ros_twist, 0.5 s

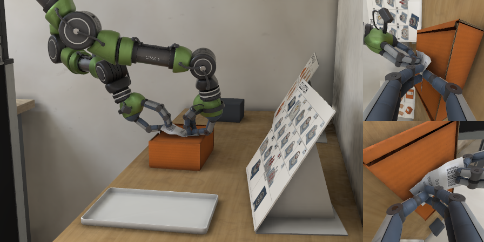R 606 -26 971, -43 44 -79, -80 22 56, 0, tips 0 1 142, 12 10 146, -12 6 147. L 515 -25 989, 89 -1 -45, -45 1 -89, 0, tips 0 5 146, 12 -7 147, -12 -8 146. Base. Camera 904 -1536 1367, -21 95 -23, 98 22 -1

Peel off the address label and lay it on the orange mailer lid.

right_twist: {linear: {x: -0.001, y: 0.001, z: -0.006}, angular: {x: 0.00, y: 0.00, z: 0.00}}
right_gripper: {position: 0.000}
right_thumb: {thumb_x: 0.000, thumb_y: 0.000, thumb_z: 0.000}
right_index: {index_x: 0.000, index_y: 0.000, index_z: 0.000}
right_middle: {middle_x: 0.000, middle_y: 0.000, middle_z: 0.000}
left_twist: {linear: {x: -0.010, y: 0.000, z: -0.001}, angular: {x: 0.00, y: 0.00, z: 0.00}}
left_gripper: {position: 0.011}
left_thumb: {thumb_x: 0.000, thumb_y: 0.033, thumb_z: 0.004}
left_index: {index_x: 0.000, index_y: -0.027, index_z: 0.004}
left_middle: {middle_x: 0.000, middle_y: -0.029, middle_z: 0.005}
cmd_vel: {linear: {x: 0.000, y: 0.000}, angular: {z: 0.000}}
